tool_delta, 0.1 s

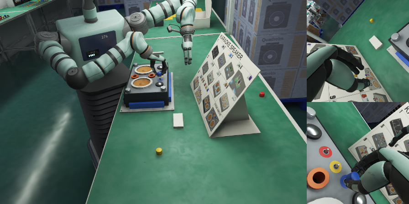R -18 494 1014, 0 100 0, 98 0 20, 15, tips 13 25 104, 18 53 105, 4 52 105. L 111 434 991, 0 100 0, -4 0 100, 21, tips 13 -23 105, 18 -56 106, 4 -56 105. Base. Camera 612, -5 54 84, 100 9 0

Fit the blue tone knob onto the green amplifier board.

R499500502500500500485t500510498i499494498m499497499 L500500500500500500499t500500500i500500500m500501500 B500500500
